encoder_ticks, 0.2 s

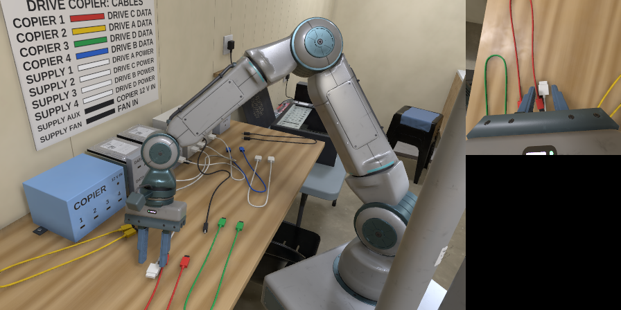R joints -19 33 51 110 -9 45 -71, 255 440 37, -25 20 -95, 62 78 0, 33. Torso joints 579. Base. Camera -248 565 548, 76 -45 -47, -48 -88 6
1834,2422,2624,3295,1940,2555,1236,33,579,0,0,2048

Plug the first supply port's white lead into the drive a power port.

1817,2436,2605,3299,1923,2536,1246,33,579,0,0,2048
